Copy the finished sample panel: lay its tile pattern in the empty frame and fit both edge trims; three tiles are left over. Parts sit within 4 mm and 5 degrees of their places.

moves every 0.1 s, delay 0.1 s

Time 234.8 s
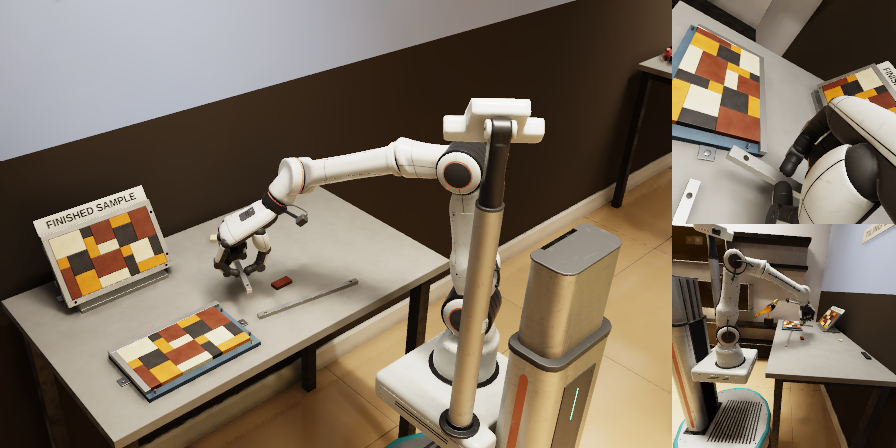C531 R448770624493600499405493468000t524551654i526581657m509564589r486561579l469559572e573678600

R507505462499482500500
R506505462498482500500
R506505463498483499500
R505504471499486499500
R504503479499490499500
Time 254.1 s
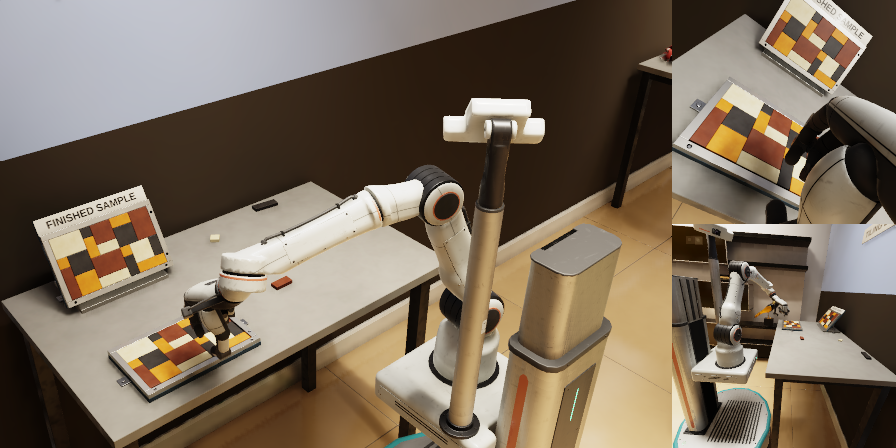C531 R439762555500600500442500581033t521529662i522605665m509562605r486557594l470555585e555684578

R506459497t503486510i500513508
R504467498t501484505i500514502
R502478499t503488502
R502489500
Rt499498500
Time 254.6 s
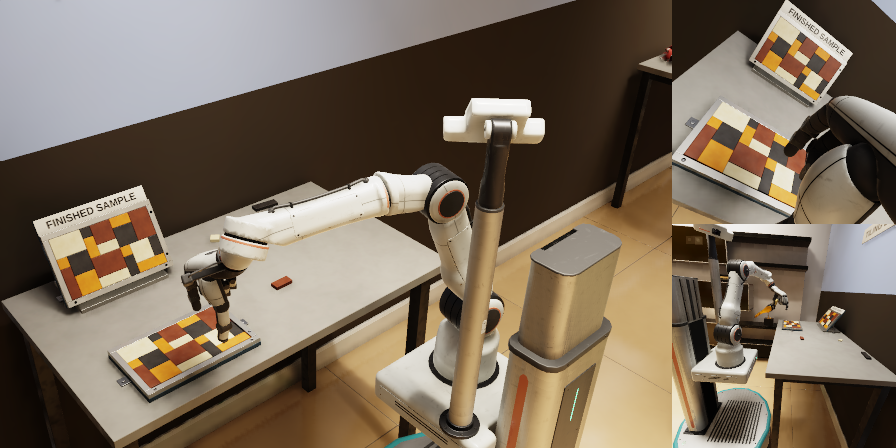C531 R441745553500600500442500581066t524507677i521626678m509562605r486557594l470555585e557683579

hold
hold
hold
hold
hold
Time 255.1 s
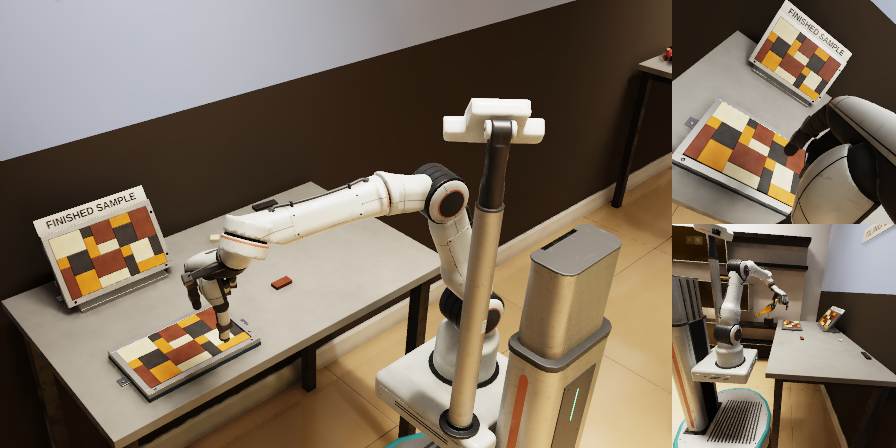C531 R441745553500600500442500581067t522505677i521627678m509562605r486557594l470555585e557683579

hold
hold
hold
hold
hold
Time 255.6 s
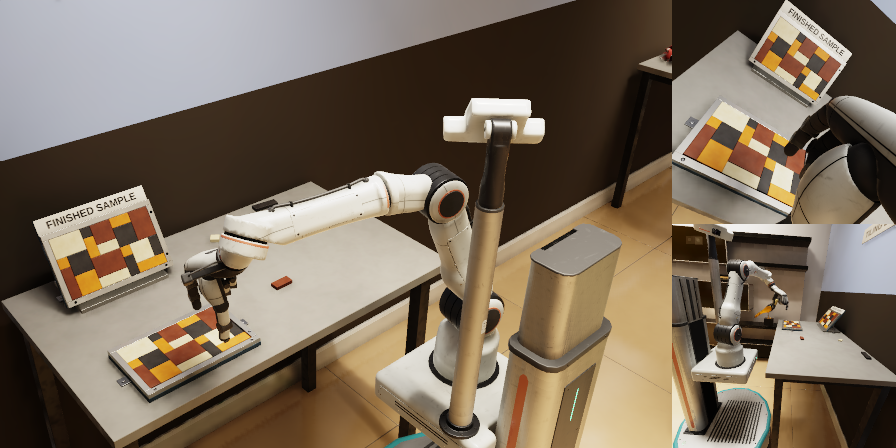C531 R441745553500600500442500581067t522505677i521627678m509562605r486557594l470555585e557683579

done
